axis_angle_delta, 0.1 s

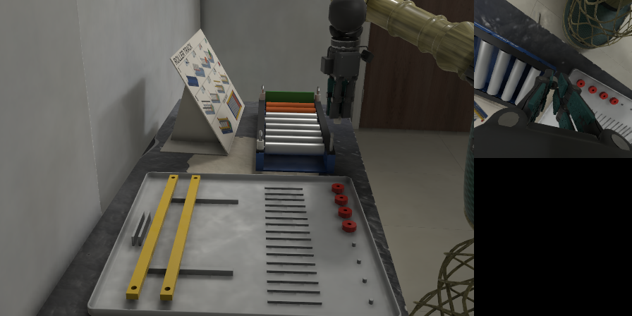R 456 -202 928, 0 0 -100, -16 99 0, 12. Base. Camera 720 989 1335, -1 -91 -41, -100 1 1

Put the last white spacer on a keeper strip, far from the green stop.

position: -0.1 -0.1 -0.8; rotation: -0.69 0.72 -0.09 0.1; gripper: 0.0
